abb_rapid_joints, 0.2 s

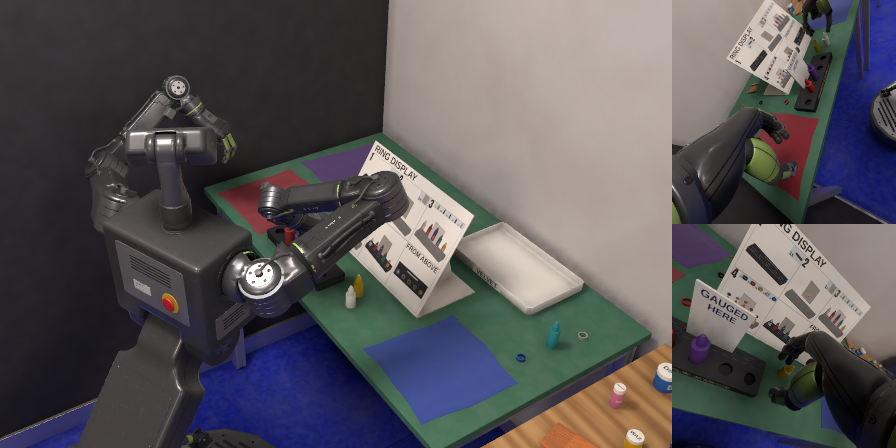R joints 111 21 -109 129 -112 100 -44, 397 -87 137, 9 -5 -99, 87 -48 11, 46, tips 15 17 124, 24 77 125, 7 77 125, -10 40 66, -21 39 59. L joints 63 56 -29 84 97 -100 -43, 484 341 207, -2 0 -100, -39 92 0, 36, tips 14 -22 124, 21 -72 125, 4 -73 125, -10 -38 59, -21 -38 54. Torso joints 358. Base. Camera -847 -1016 1347, 66 47 -59, 58 -81 1
T_ROB_R: MoveAbsJ [111.4,20.7,-108.8,129.4,-111.6,100.0,-44.0], vmax, fine, tool0;
T_ROB_R: g_MoveTo 45.7;
T_ROB_R: Set_thumb [15.0,16.6,124.4];
T_ROB_R: Set_index [23.7,77.4,125.4];
T_ROB_R: Set_middle [6.7,77.4,125.2];
T_ROB_R: Set_ring [-9.7,40.3,65.7];
T_ROB_R: Set_little [-21.1,38.7,59.3];
T_ROB_L: MoveAbsJ [62.7,56.0,-29.2,83.7,97.3,-99.5,-42.5], vmax, fine, tool0;
T_ROB_L: g_MoveTo 35.9;
T_ROB_L: Set_thumb [14.0,-21.6,123.9];
T_ROB_L: Set_index [21.1,-72.4,125.2];
T_ROB_L: Set_middle [4.1,-72.8,125.0];
T_ROB_L: Set_ring [-9.5,-37.6,59.3];
T_ROB_L: Set_little [-21.0,-37.7,54.5];
Set_torso [358.4];
Set_base [0.0,0.0,0.0];

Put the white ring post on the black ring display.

T_ROB_R: MoveAbsJ [111.0,27.1,-111.6,133.4,-113.8,99.6,-43.6], vmax, fine, tool0;
T_ROB_R: Set_thumb [15.1,16.5,124.4];
T_ROB_R: Set_index [23.7,77.4,125.3];
T_ROB_R: Set_ring [-9.8,40.4,65.1];
T_ROB_R: Set_little [-20.8,38.6,59.3];
T_ROB_L: g_MoveTo 35.5;
T_ROB_L: Set_thumb [14.0,-21.0,123.7];
T_ROB_L: Set_index [20.7,-72.0,125.1];
T_ROB_L: Set_ring [-9.7,-37.9,59.0];
T_ROB_L: Set_little [-20.5,-37.6,54.6];
Set_base [0.0,0.1,0.0];
